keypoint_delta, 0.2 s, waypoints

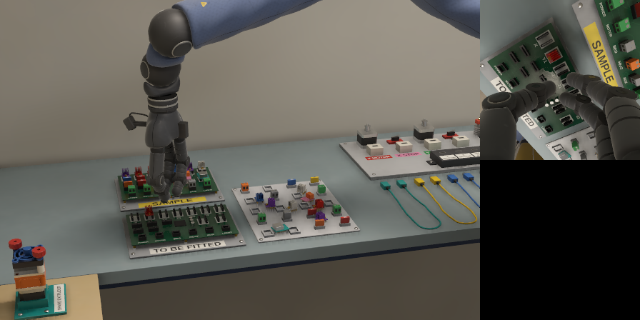R -155 700 1506, 1 100 1, 32 -1 95, 9, tips 0 -17 176, 15 18 178, -15 10 175. Base. Camera 774, 0 39 92, 100 1 0

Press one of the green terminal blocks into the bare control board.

R554496504500500494502500503t500498500i500499500m500506502 B500500500
